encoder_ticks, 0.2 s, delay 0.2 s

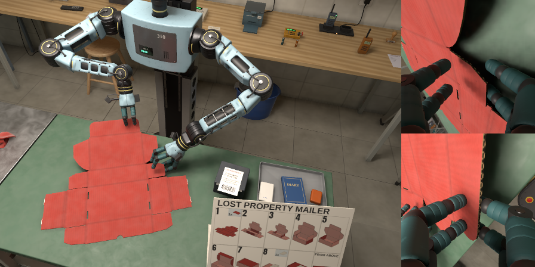R joints 74 39 -102 138 36 -76 -104, 353 -27 908, 43 26 -86, -74 -45 -51, 0, tips 18 -8 126, 19 7 127, -19 7 126, -19 -9 127. L joints 64 67 -97 111 75 -20 -13, 482 164 854, 43 -57 -70, -36 60 -71, 40, tips 19 28 131, 19 -28 131, -19 -28 131, -19 28 131. Torso joints 717. Base. Camera 1155 529 1882, -65 -19 -74, -33 94 5
2892,2491,888,3619,2455,1187,859,0,18,-8,126,19,7,127,-19,7,126,-19,-9,127,2774,2815,950,3314,2899,1816,1896,40,19,28,131,19,-28,131,-19,-28,131,-19,28,131,717,0,0,2048

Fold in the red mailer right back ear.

2820,2500,811,3588,2311,1234,886,0,18,-10,126,19,8,127,-19,8,127,-19,-9,127,2773,2804,955,3310,2881,1810,1917,40,19,28,131,19,-28,131,-19,-28,131,-19,28,131,717,0,0,2048
